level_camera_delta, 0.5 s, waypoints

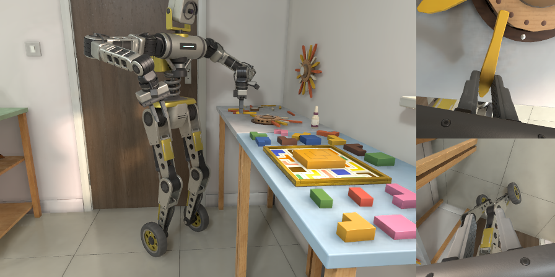R -180 204 1098, 21 92 34, -82 35 -45, 28. L 182 265 1593, 0 100 1, -5 1 -100, 18. Base. Camera 1145, 0 26 97, 100 0 0

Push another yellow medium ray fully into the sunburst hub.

R500500500 L479525470500500500490 B500500500
